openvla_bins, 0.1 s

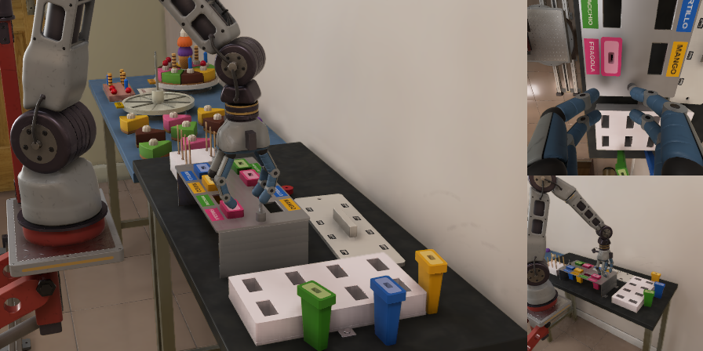R -35 36 1466, 2 94 35, 93 -14 33, 43, tips 18 -29 147, 18 30 147, -18 29 147, -18 -30 147. Camera 698, -1 -94 -35

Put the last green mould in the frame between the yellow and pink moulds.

137 134 111 127 124 126 87 128 128 128 128 128 128 128 128 128 128 128 128
